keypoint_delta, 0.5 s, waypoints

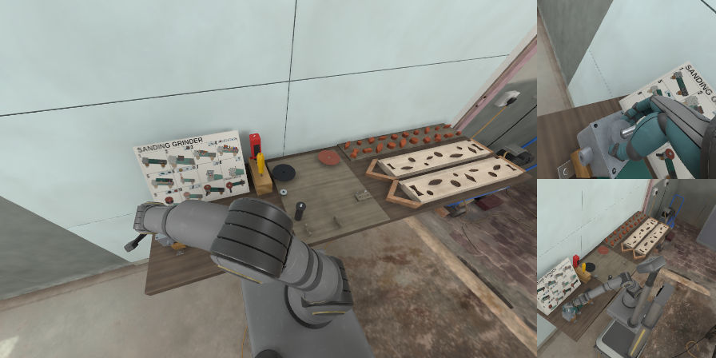R -351 562 273, -1 100 -1, -65 0 76, 36, tips 11 13 104, 18 60 105, 4 62 105. Base. Camera 675, 0 76 65, 100 0 0

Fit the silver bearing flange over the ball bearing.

R500517500497500514511500486t503521496i499487497m500492498 B500500500
